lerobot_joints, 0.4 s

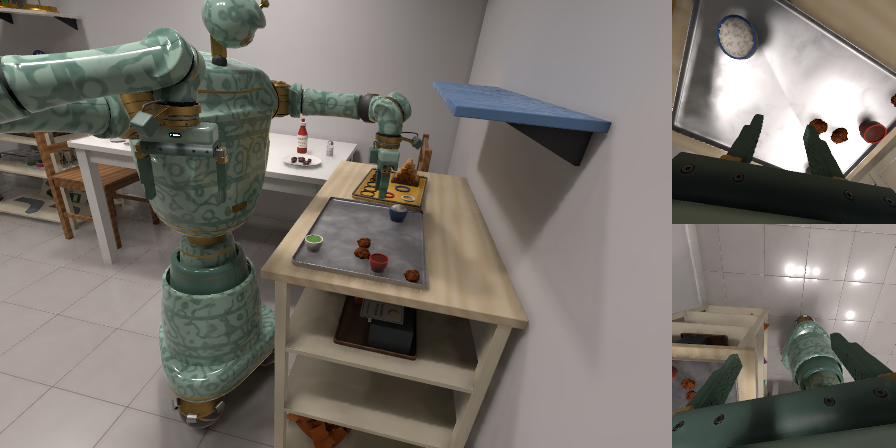R joints 133 78 -98 131 -116 128 -116, 363 -324 221, 0 0 -100, -82 -58 1, 110. L joints 101 34 -83 95 -131 119 53, 537 157 136, 0 0 -100, 54 -84 0, 50. Torso joints 237. Base. Camera 859 -690 460, -42 79 -44, 86 50 8
{"right_j1.pos": 132.9, "right_j2.pos": 77.5, "right_j3.pos": -98.1, "right_j4.pos": 131.4, "right_j5.pos": -115.9, "right_j6.pos": 127.7, "right_j7.pos": -115.5, "right_grip.pos": 100, "left_j1.pos": 101.1, "left_j2.pos": 33.8, "left_j3.pos": -82.8, "left_j4.pos": 94.9, "left_j5.pos": -131.1, "left_j6.pos": 119.4, "left_j7.pos": 53.4, "left_grip.pos": 46, "t1.pos": 237.2, "forward.pos": 0.0, "left.pos": 0.0, "turn_left.pos": 0.0}

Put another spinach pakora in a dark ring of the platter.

{"right_j1.pos": 133.0, "right_j2.pos": 77.6, "right_j3.pos": -98.0, "right_j4.pos": 131.4, "right_j5.pos": -115.9, "right_j6.pos": 127.8, "right_j7.pos": -115.5, "right_grip.pos": 100, "left_j1.pos": 101.1, "left_j2.pos": 33.8, "left_j3.pos": -82.8, "left_j4.pos": 95.0, "left_j5.pos": -131.1, "left_j6.pos": 119.4, "left_j7.pos": 53.4, "left_grip.pos": 46, "t1.pos": 237.2, "forward.pos": 4.1, "left.pos": -18.8, "turn_left.pos": -8.7}
